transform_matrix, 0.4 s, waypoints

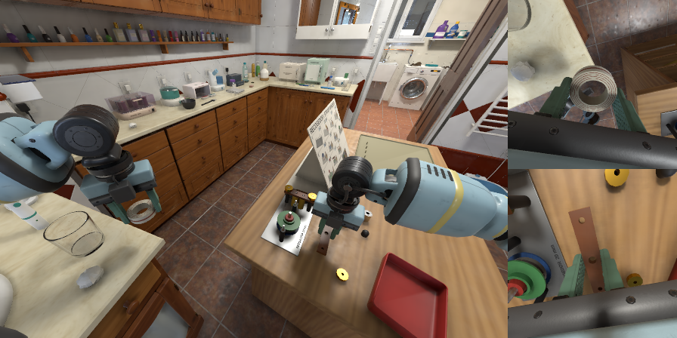R 522 -154 46, 0 0 -100, -35 -94 0, 23. L 430 317 162, 0 -1 -100, 63 -77 1, 56. Base. Head 9 37. Camera 213 13 488, 79 12 -60, 15 -99 0
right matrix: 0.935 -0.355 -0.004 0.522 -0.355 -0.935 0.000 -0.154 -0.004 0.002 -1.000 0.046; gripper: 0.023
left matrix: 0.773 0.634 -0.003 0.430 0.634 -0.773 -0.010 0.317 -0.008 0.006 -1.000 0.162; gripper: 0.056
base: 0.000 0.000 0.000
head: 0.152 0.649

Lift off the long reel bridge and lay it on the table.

right matrix: 0.935 -0.355 -0.002 0.522 -0.355 -0.935 0.000 -0.155 -0.001 0.001 -1.000 0.012; gripper: 0.014
left matrix: 0.773 0.634 -0.003 0.430 0.634 -0.773 -0.009 0.317 -0.008 0.005 -1.000 0.161; gripper: 0.048
